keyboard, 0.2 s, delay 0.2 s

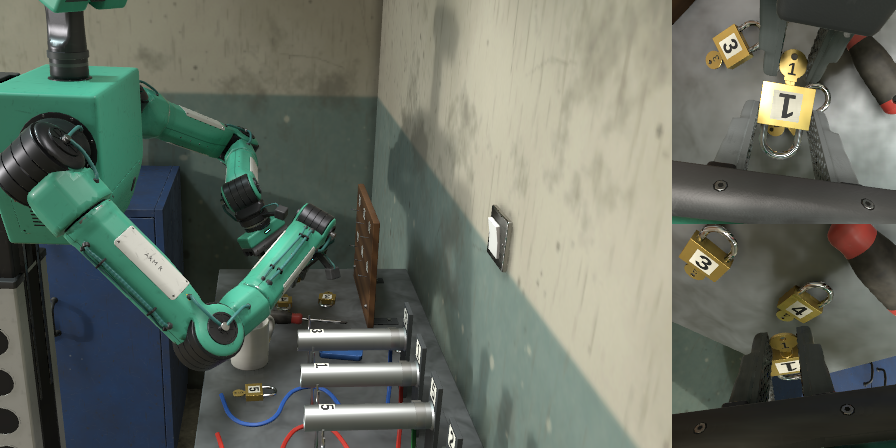R -64 715 1537, -19 84 52, -64 30 -71, 21. L -100 712 1569, 45 89 -3, -64 30 -71, 39. Base. Camera 1622, 1 35 94, 100 -4 0

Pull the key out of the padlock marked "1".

R> d4 s4 x20 L> x39
